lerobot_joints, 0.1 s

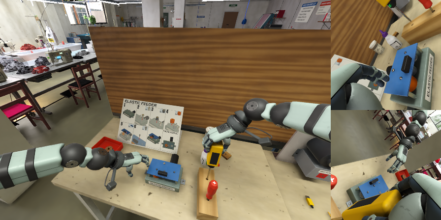R joints 143 17 14 89 -27 -57 -75, 492 -110 269, 1 0 -100, -18 98 0, 34, tips 20 12 104, 12 60 105, 2 58 105, -10 56 101. L joints 122 69 48 128 28 5 -82, 445 183 137, 11 -13 -99, -68 71 -17, 65, tips 13 -1 105, 20 -78 106, 5 -79 105, -8 -34 55. Torso joints 782. Base. Camera 142 16 673, 81 14 -56, 17 -99 0
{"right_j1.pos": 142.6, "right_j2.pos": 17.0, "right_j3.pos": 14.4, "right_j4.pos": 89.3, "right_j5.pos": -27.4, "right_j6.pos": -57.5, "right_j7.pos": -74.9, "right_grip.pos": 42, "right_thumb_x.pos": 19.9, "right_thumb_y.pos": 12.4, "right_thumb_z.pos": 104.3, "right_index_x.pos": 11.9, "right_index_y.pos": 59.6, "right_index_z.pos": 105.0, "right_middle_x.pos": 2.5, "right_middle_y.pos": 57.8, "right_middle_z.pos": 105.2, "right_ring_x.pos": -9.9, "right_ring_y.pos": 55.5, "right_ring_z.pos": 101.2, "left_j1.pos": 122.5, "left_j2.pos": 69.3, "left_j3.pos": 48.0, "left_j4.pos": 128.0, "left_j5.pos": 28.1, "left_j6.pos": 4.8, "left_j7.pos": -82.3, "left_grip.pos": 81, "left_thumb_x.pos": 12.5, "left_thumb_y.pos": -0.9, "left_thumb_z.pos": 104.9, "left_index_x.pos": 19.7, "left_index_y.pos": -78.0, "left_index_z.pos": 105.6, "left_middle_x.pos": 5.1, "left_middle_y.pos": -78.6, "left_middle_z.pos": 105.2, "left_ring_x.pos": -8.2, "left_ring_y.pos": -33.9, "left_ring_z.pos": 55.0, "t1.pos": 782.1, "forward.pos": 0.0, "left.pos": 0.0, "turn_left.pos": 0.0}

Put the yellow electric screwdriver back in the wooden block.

{"right_j1.pos": 143.4, "right_j2.pos": 16.9, "right_j3.pos": 13.6, "right_j4.pos": 90.6, "right_j5.pos": -27.5, "right_j6.pos": -56.0, "right_j7.pos": -75.9, "right_grip.pos": 23, "right_thumb_x.pos": 14.6, "right_thumb_y.pos": 55.0, "right_thumb_z.pos": 87.1, "right_index_x.pos": 16.2, "right_index_y.pos": 34.3, "right_index_z.pos": 95.9, "right_middle_x.pos": 3.6, "right_middle_y.pos": 44.8, "right_middle_z.pos": 100.0, "right_ring_x.pos": -9.5, "right_ring_y.pos": 51.6, "right_ring_z.pos": 100.2, "left_j1.pos": 122.5, "left_j2.pos": 69.3, "left_j3.pos": 48.0, "left_j4.pos": 128.0, "left_j5.pos": 28.1, "left_j6.pos": 4.8, "left_j7.pos": -82.4, "left_grip.pos": 81, "left_thumb_x.pos": 12.6, "left_thumb_y.pos": -1.0, "left_thumb_z.pos": 104.9, "left_index_x.pos": 19.6, "left_index_y.pos": -78.6, "left_index_z.pos": 105.5, "left_middle_x.pos": 5.1, "left_middle_y.pos": -78.5, "left_middle_z.pos": 105.2, "left_ring_x.pos": -8.2, "left_ring_y.pos": -33.7, "left_ring_z.pos": 54.2, "t1.pos": 782.2, "forward.pos": 0.0, "left.pos": 0.1, "turn_left.pos": 0.0}
